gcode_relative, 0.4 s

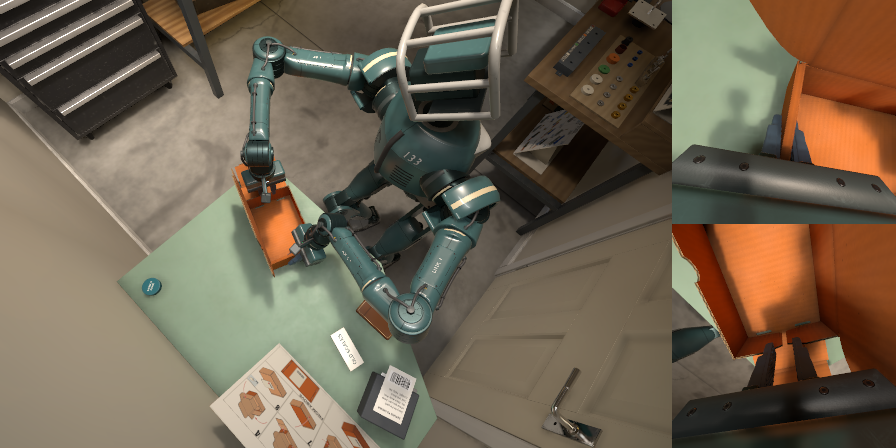R 456 -108 74, 2 1 -100, 100 -3 2, 24. L 469 104 29, 58 -1 -82, -2 -100 0, 9. Base. Camera 517 336 981, -22 -27 -94, -90 43 8

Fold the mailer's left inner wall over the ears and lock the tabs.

T1 G91 G1 X0.0 Y0.0 Z0.0 A0.0 B0.0 C0.0 S25.6
T2 G91 G1 X0.0 Y0.0 Z0.0 A0.0 B0.0 C0.0 S8.3
